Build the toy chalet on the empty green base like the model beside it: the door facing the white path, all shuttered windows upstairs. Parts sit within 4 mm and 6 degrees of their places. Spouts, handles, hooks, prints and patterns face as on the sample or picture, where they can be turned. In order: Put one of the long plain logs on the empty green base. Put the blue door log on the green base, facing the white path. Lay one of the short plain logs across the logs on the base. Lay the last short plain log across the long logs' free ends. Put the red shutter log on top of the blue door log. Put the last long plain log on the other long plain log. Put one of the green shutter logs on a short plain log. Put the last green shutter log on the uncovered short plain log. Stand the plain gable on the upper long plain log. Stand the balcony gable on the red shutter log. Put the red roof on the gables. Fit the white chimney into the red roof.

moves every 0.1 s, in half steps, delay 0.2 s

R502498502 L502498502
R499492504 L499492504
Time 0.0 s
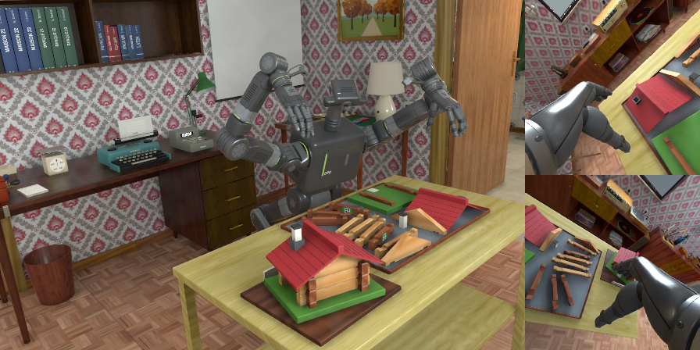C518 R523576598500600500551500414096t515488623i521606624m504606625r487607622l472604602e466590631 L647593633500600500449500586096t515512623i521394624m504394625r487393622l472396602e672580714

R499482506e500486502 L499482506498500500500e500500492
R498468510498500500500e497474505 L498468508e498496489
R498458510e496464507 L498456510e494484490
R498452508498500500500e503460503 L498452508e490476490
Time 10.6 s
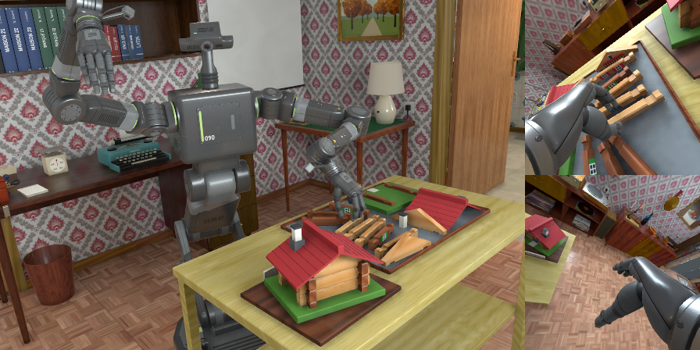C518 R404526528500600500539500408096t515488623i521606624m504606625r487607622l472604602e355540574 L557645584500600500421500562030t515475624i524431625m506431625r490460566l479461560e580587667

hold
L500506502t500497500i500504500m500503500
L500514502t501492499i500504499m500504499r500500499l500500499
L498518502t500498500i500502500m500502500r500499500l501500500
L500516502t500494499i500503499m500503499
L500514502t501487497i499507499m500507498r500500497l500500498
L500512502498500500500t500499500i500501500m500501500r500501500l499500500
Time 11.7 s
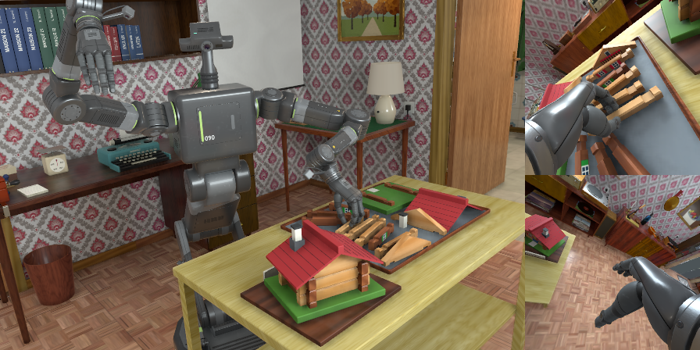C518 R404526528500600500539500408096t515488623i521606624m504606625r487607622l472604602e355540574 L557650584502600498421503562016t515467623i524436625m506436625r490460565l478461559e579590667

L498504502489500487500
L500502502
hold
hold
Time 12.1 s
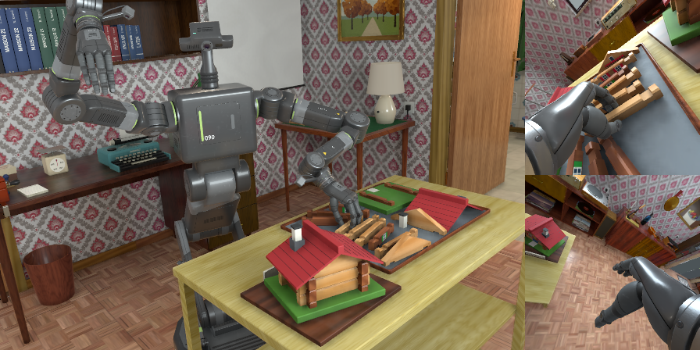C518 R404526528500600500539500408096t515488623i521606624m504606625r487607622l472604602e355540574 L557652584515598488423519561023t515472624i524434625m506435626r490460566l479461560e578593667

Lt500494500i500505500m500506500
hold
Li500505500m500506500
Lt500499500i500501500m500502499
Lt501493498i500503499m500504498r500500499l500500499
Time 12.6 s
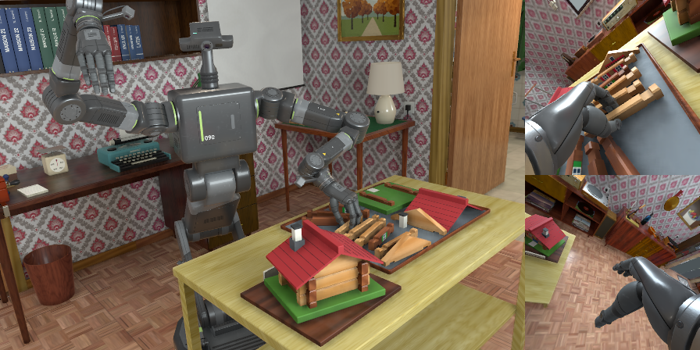C518 R404526528500600500539500408096t515488623i521606624m504606625r487607622l472604602e355540574 L557652584515598488423520561016t515469625i524437626m506438626r490460566l479461560e578593667

Lt501486496i499506498m499506497r500500497l500500497
Lt502482494i499507497m499508496l501500497
Lr500500497
L500490502i499508498m500508497r500500497l501499497
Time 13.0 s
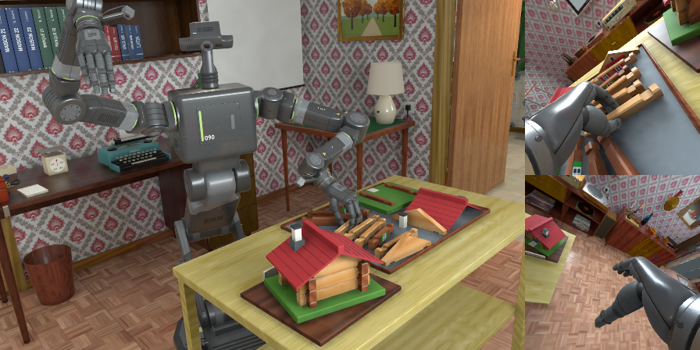C518 R404526528500600500539500408096t515488623i521606624m504606625r487607622l472604602e355540574 L557652584515598488423520561014t515468625i524439625m506439626r490460565l479461559e578593667

L500478502t501484495r500500497
L500456502r500500497l500500498
L500434502r500500497l500500498
L512422511500502500500
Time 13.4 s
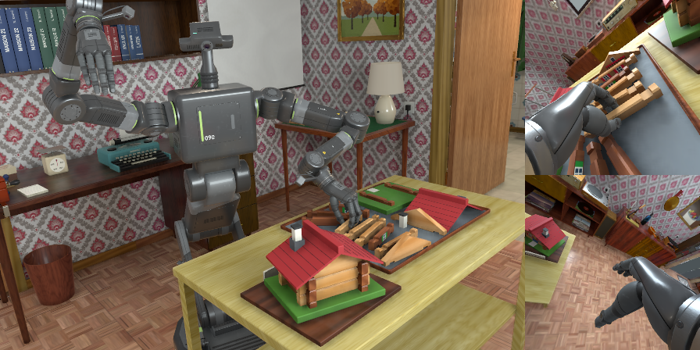C518 R404526528500600500539500408096t515488623i521606624m504606625r487607622l472604602e355540574 L557651584515598488423520561013t515467624i524439625m506439625r490460561l479460555e578592667

L534424532500506500500r500499498l500499498
L556444553500508500500
L573470570500510500500
L583490578500512500500r499499499l500499499
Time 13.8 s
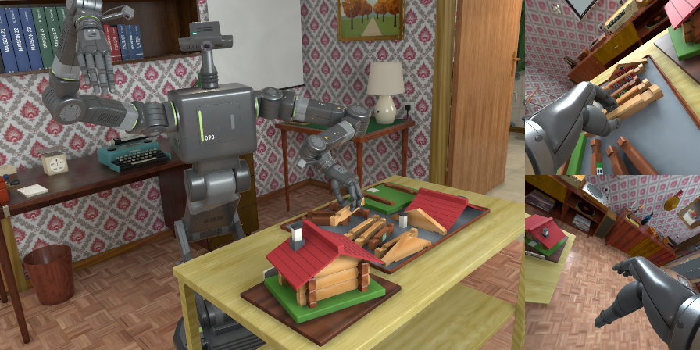C518 R404526528500600500539500408096t515488623i521606624m504606625r487607622l472604602e355540574 L560636587515598488424520562013t515468624i524439626m506439625r491460558l479460553e581586672

L587498579498512500500
L586500581500512500500
L585498579500512500500r500499499
L583498578500512500500
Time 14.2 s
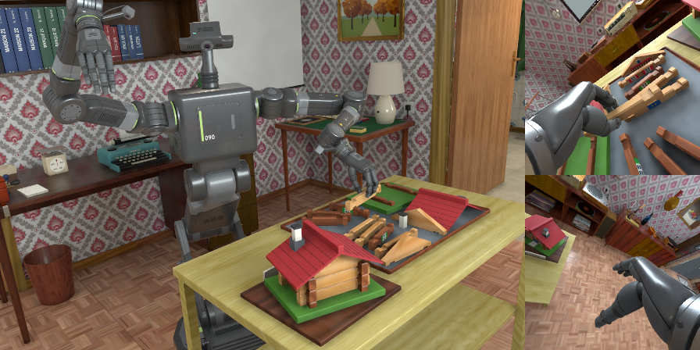C518 R404526529500600500539500408096t515488623i521606624m504606625r487607622l472604602e355540574 L576633602514598486429520568013t515468624i524439626m506439625r490459557l478459552e581575698

L585502579500510500500e463456582
L585506579500510500500e464462570
L583510576498512502500e468466552
L576514570498512500500e476470534
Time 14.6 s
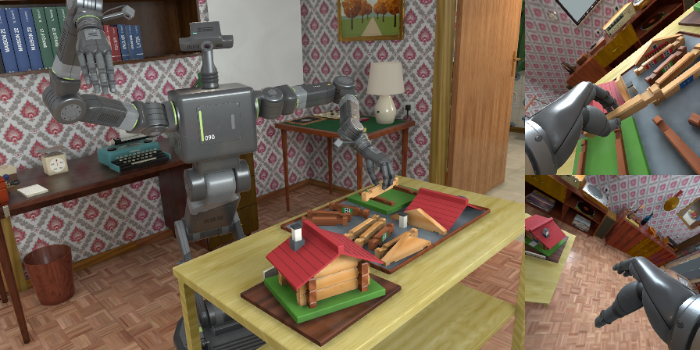C518 R404526529500600500539500408096t515488623i521606624m504606625r487607622l472604602e355540574 L594633618513598486435520573013t515468624i524439626m506439625r490458556l478458551e575564718

L566522560500510500500e486478515
L550522544500506500500e495488503
L531522525500504500500e500498498
L515516514
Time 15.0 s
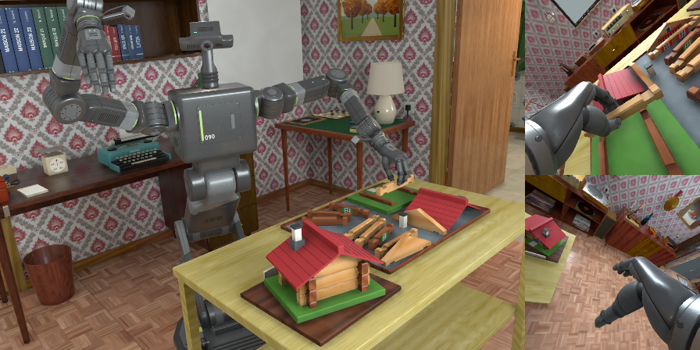C518 R404526529500600500539500408096t515488623i521606624m504606625r487607622l472604602e355540574 L609636632512598484440520578013t515468624i524439626m506439625r490458556l478458551e569557726

L503508503
hold
L498498498
hold
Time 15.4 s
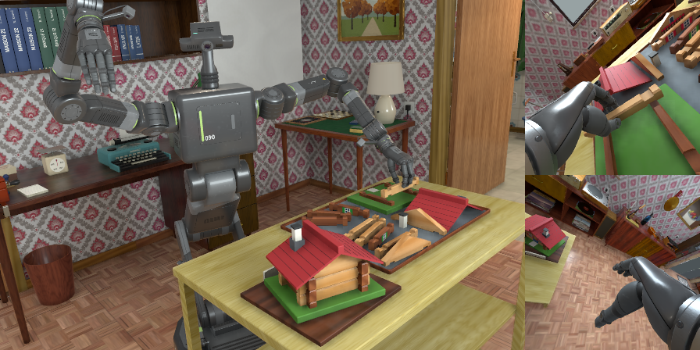C518 R404526529500600500539500408096t515488623i521606624m504606625r487607622l472604602e355540574 L615640637511598483443520579013t515468624i524439626m506439625r490458556l478458551e569557726

hold
hold
L497498497
L497498495
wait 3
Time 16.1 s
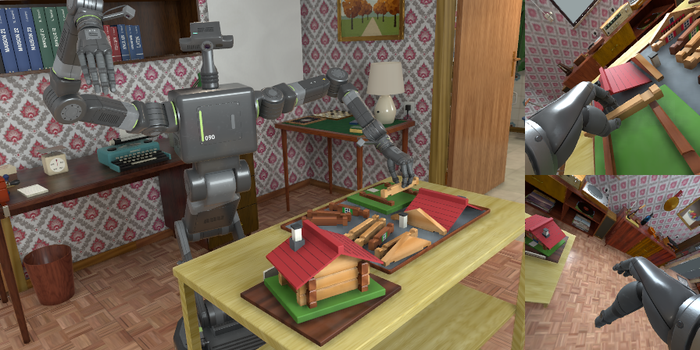C518 R404526529500600500539500408096t515488623i521606624m504606625r487607622l472604602e355540574 L614640637511598483442520579013t515468624i524439626m506439625r490458556l478458551e570557726

L502500500503500503500
L502504498507502506500
L503508497506502508500
L501510496505502505500
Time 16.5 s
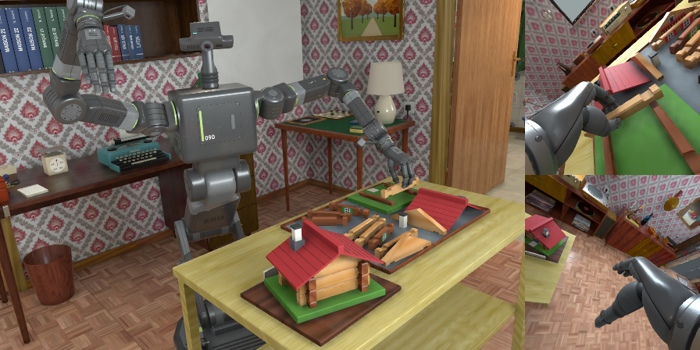C518 R404526529500600500539500408096t515488623i521606624m504606625r487607622l472604602e355540574 L615640637510598485442518580013t515468624i524439626m506439625r490458556l478458551e570557725

L500510498
L498510498502500502500
L498510498
L498508498500500500500
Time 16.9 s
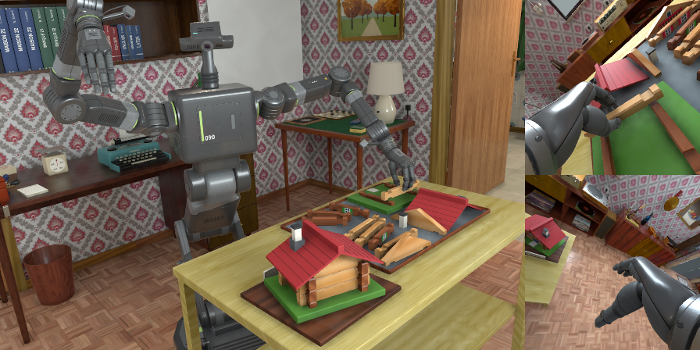C518 R404526529500600500539500408096t515488623i521606624m504606625r487607622l472604602e355540574 L615643636507599488443514581013t515468624i524439626m506439625r490458556l478458551e572556722

L500510500
L500510500
L498510500
L498510500
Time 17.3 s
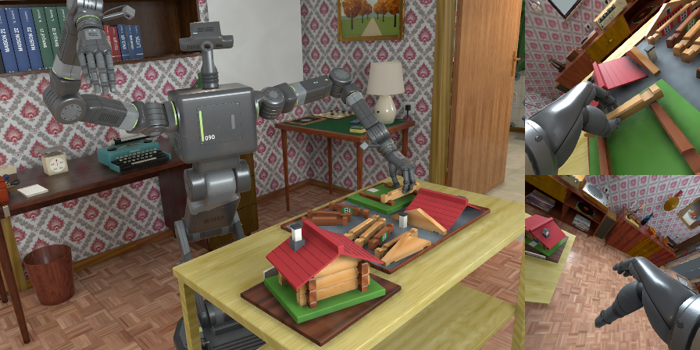C518 R404526529500600500539500408096t515488623i521606624m504606625r487607622l472604602e355540574 L615645636506599488443513581013t515468624i524439626m506439625r490458556l478458551e572557721

L498508498
L500504498
hold
hold
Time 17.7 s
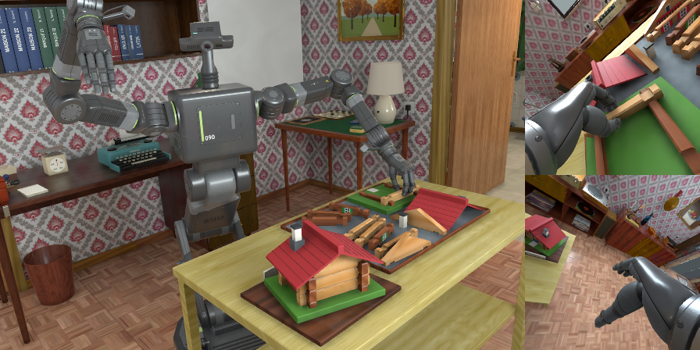C518 R404526529500600500539500408096t515488623i521606624m504606625r487607622l472604602e355540574 L615647636506599488443514581013t515468624i524439626m506440625r490458556l478458551e573559721

Lt502488496i499506498m500505498
Lt500497499i500502499m500502499
L500498500t500501500i500499500m500499500
Lt500501500i500498500m500499500
Lt500501500i500498500m500498500
Lt500502500i500497500m500497500
Lt500506500i500494500m500494500r500501502l500501501
Li500494500m500494500r500500504
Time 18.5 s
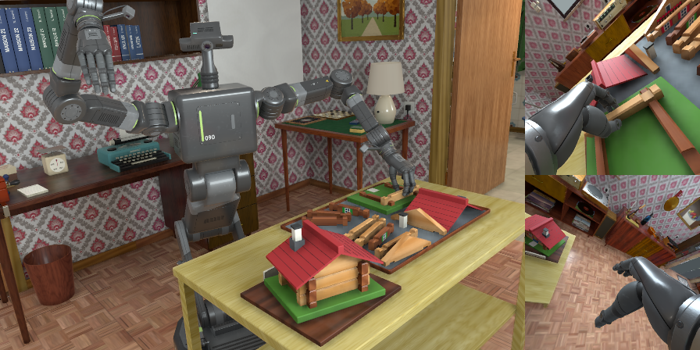C518 R404526529500600500539500408096t515488623i521606624m504606625r487607622l472604602e355540574 L615647636506599488443513581017t515470625i524437625m507438626r490458556l478458551e573559721

L498488500r500501503l501502505
L498474500r500501506l500500504
L498452500l500501503
L494440492r500501504l500500502
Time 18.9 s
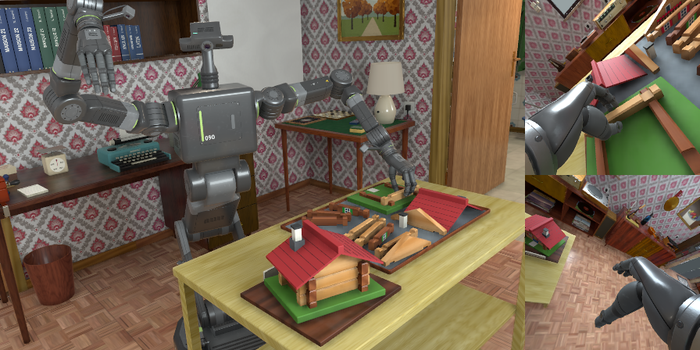C518 R404526529500600500539500408096t515488623i521606624m504606625r487607622l472604602e355540574 L615647636506599488443513581029t515475625i524431625m507431626r490458560l478460553e573558721

L471450465502496500500r500500502
L449470437503494503500r500500502l501500502
L436486420505492503500
L434494418505490503500
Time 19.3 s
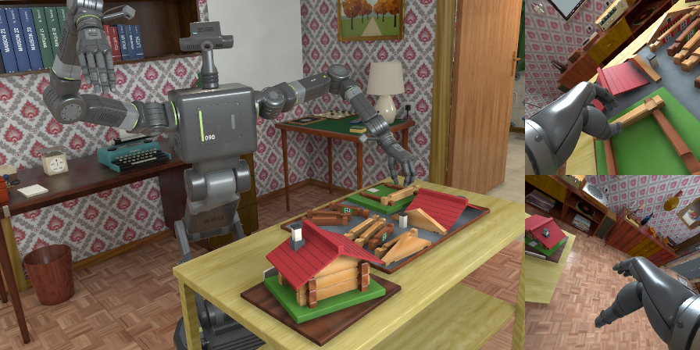C518 R404526529500600500539500408096t515488623i521606624m504606625r487607622l472604602e355540574 L614638635507599488442513581030t515476625i524431625m507431626r490460564l478460557e571554723

L431498417503490503500l500500501
L431498417503492503500
L431498417505492503500
L432500419505492503500
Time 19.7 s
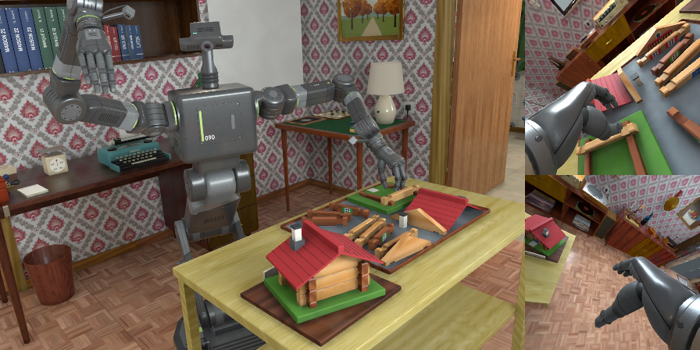C518 R404526529500600500539500408096t515488623i521606624m504606625r487607622l472604602e355540574 L601635620505600492437509577030t515476625i524431625m507431626r490460566l479461559e576564715

L432502419505490503500
L432506419505490503500
L434512422505492503500
L435518424503492503500
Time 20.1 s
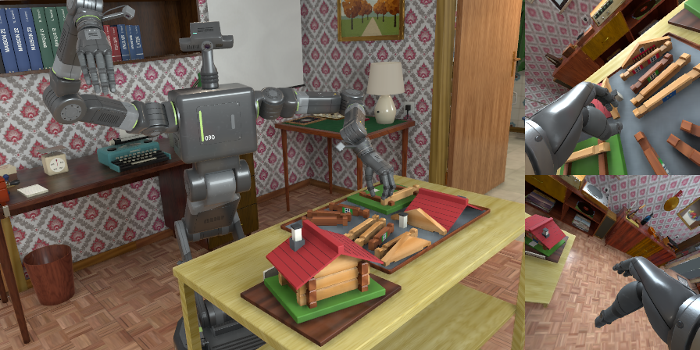C518 R404526529500600500539500408096t515488623i521606624m504606625r487607622l472604602e355540574 L584636600502600496431505573030t515476625i524431625m507431626r490460566l479461559e581577698

L445522434504492501500e492542410
L458526450502494500500
L472526469
L485524486500498502500
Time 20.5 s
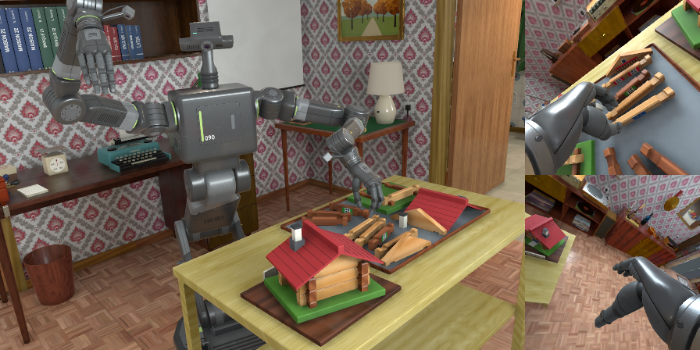C518 R404526528500600500539500408096t515488623i521606624m504606625r487607622l472604602e355540574 L571639585501600499427501568030t515476625i524431625m507431626r490460566l479461559e581588677

L495512497
L498504500500500500500
hold
L500498502
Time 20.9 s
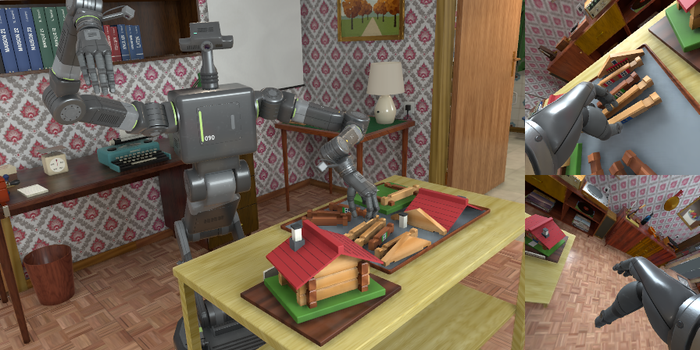C518 R404526528500600500539500408096t515488623i521606624m504606625r487607622l472604602e355540574 L567644580500600500426500567030t515476625i524431625m507431626r490460566l479461559e579592671

hold
hold
L502498502
L501498504
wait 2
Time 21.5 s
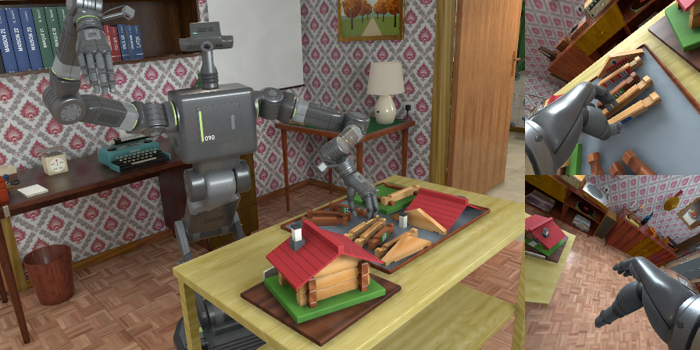C518 R404526528500600500539500408096t515488623i521606624m504606625r487607622l472604602e355540574 L567644580500600500426500567030t515476625i524431625m507431626r490460566l479461559e579592671

hold
L500506500t500498500i499501500m500501500
L498516500t501493499i499503499m499503499r500500499
L498520500t500497500i500503500m500503500r499500500
L500518502t500497499m500502499r499500500
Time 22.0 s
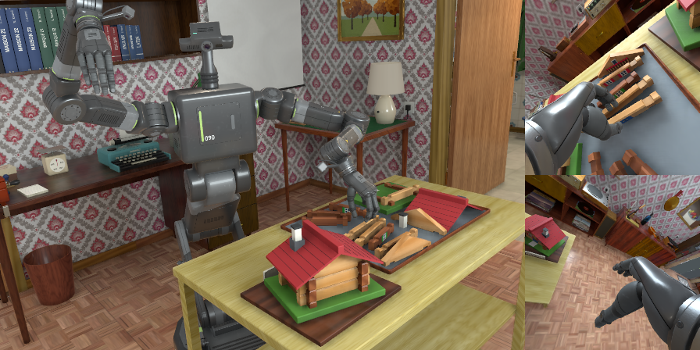C518 R404526528500600500539500408096t515488623i521606624m504606625r487607622l472604602e355540574 L567645580500600500426500567029t515475625i524431625m507431626r490460566l479461559e579592671

L500516502t500492498i500504499m500504499r500500498l500500498
L498514502t500499500i500501500m500501500r501500500l500501500
L495512505494500492500t500496500i500502500m500502500r501500499l501500500
L494512507485500484500t500505501i500499501m500499501r500500501l501500501
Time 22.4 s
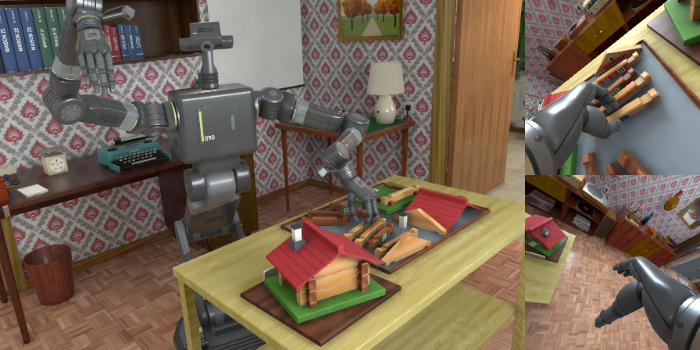C518 R404526528500600500539500408096t515488623i521606624m504606625r487607622l472604602e355540574 L567649580500600500426500567020t515469623i524434625m506435624r490460565l478460559e578594671

L494512509482500480500
L494510507482500480500l500500501
L495504503489500487500m500499500
L498502502
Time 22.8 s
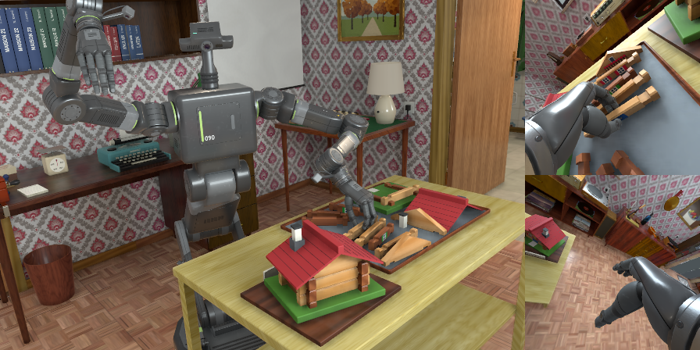C518 R404526528500600500539500408096t515488623i521606624m504606625r487607622l472604602e355540574 L567652581509599492426512567020t515470624i524435626m506435625r490460565l479461559e578596673

hold
hold
Lt500498500i500504500m500503500
Lt500496500i500506500m500505500
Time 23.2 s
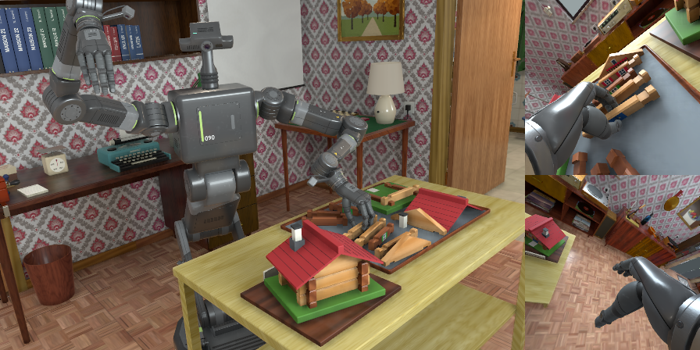C518 R404526528500600500539500408096t515488623i521606624m504606625r487607622l472604602e355540574 L566653581515598487427520566022t515472624i524435626m506434625r490460566l479461560e577598674

Li500506500m500505500
Lt500496500i500506499m500505500
Lt500501500i500501499m500503500
Lt500494499i499504499m500502499l500500499
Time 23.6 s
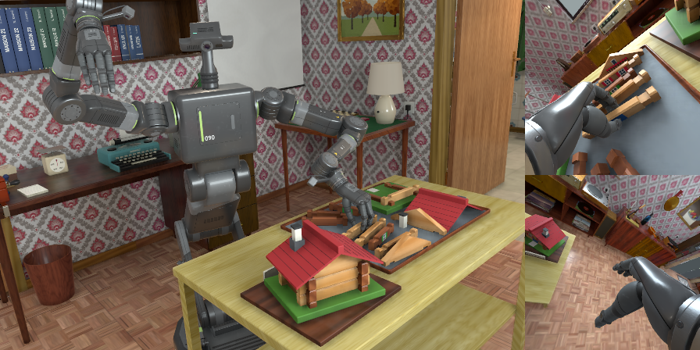C518 R404526529500600500539500408096t515488623i521606624m504606625r487607622l472604602e355540574 L566652581515598487427520566016t515470624i524439626m506439626r490460566l479461560e577598674

Lt501487496i499506498m500504497r500500497l500500497
Lt502482495i499508498m499506497
L500496502t502484495r500500497l501499497
L500486502t502484495i498509497m499507497r500500497l501499498
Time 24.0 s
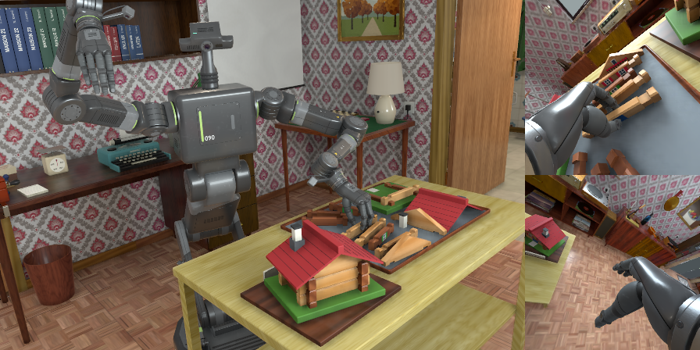C518 R404526529500600500539500408096t515488623i521606624m504606625r487607622l472604602e355540574 L566652581515598487427520566014t515469624i524441626m507440625r490460565l479461558e577598674

L502470500l501499498
L502448500r500500497l500500498
L501432504e512468503
L508424520500502500500r500499497l500500498
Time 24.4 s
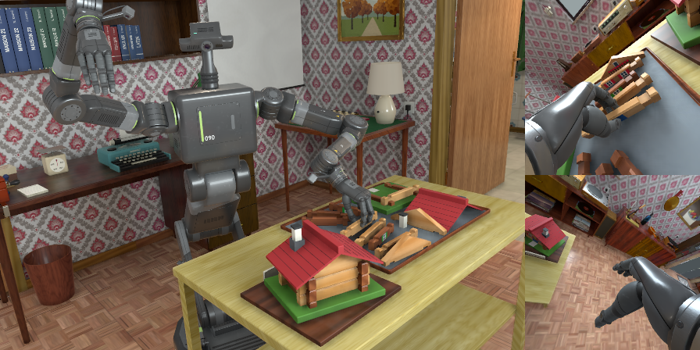C518 R404526528500600500539500408096t515488623i521606624m504606625r487607622l472604602e355540574 L566649581515598487427520566013t515469624i524441626m506440625r490460561l479460555e578597674

L517426541500504500500
L530450568500506500500
L537474590500506500500r500499498l500499498
L543492602500508500500
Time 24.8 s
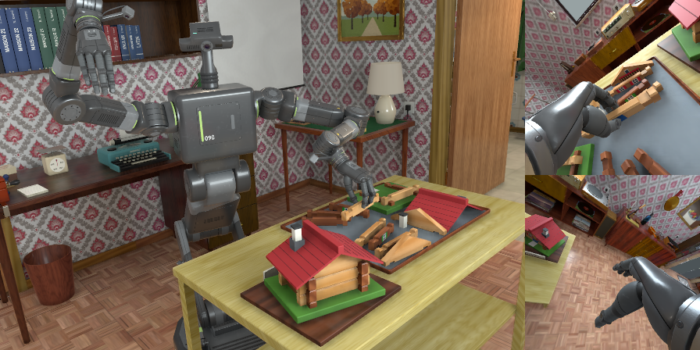C518 R404526528500600500539500408096t515488623i521606624m504606625r487607622l472604602e355540574 L568636585515598487428520567013t515469624i524441626m506440625r490459558l479460553e580589679

L543498602500508500500
L541498599500508500500r499498499
L541498599500508500500
L542498597500508502500
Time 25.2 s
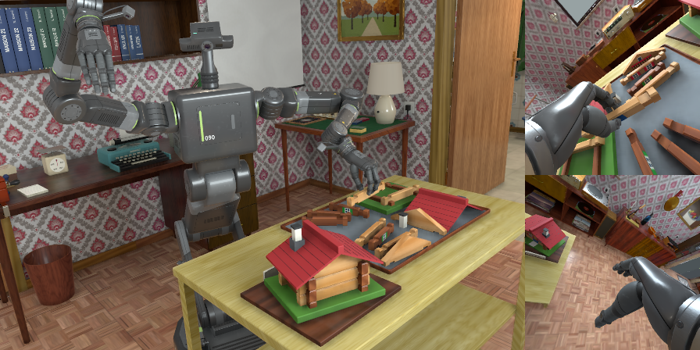C518 R404526529500600500539500408096t515488623i521606624m504606625r487607622l472604602e355540574 L578632607514598486432520571013t515469624i524441626m506440625r490458556l478459551e580575702

L542500597500508502500e449414583
L544502598500508500500
L544504598500508500500
L542510597502508500500
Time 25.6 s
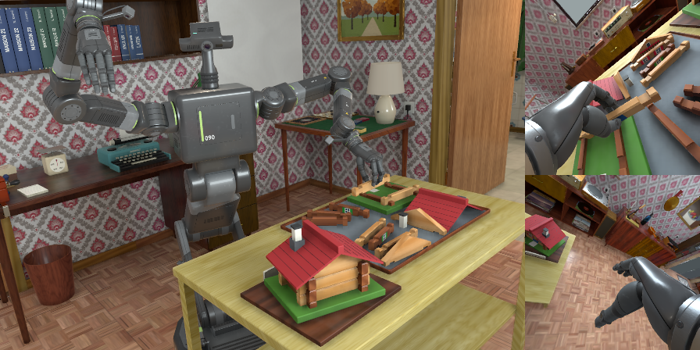C518 R404526529500600500539500408096t515488623i521606624m504606625r487607622l472604602e355540574 L586633628513598484437520575013t515469624i524441626m506440625r490457556l478459551e572555722

L539514593502506500500
L535518582500506500500
L528522566500506500500
L519524541
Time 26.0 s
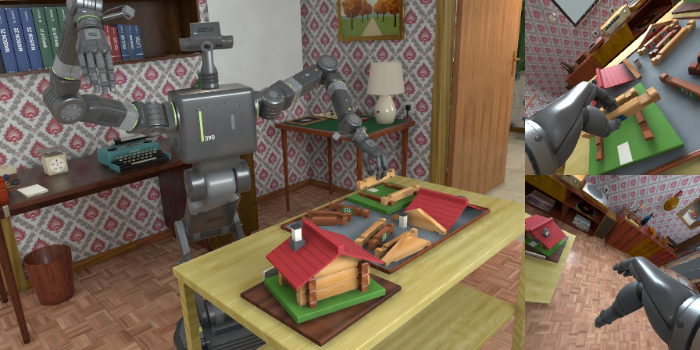C518 R404526529500600500539500408096t515488623i521606624m504606625r487607622l472604602e355540574 L594635646512598485440520578013t515469624i524441626m506440625r490457556l478459551e561545733

L512520521
L505512507
hold
hold
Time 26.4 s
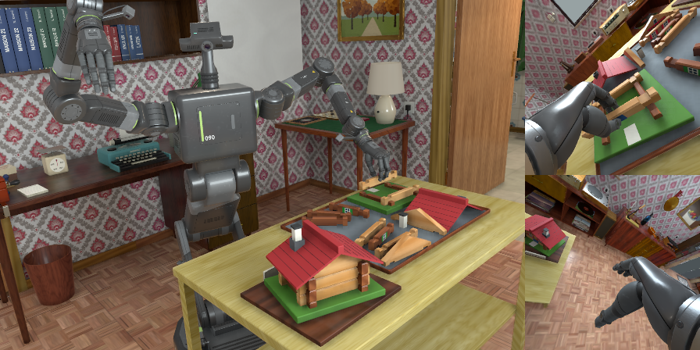C518 R404526529500600500539500408096t515488623i521606624m504606625r487607622l472604602e355540574 L599640656512598484442520579013t515469624i524441626m506440625r490457556l478459551e557547738

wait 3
L499500496
L499500494
hold
L500498498
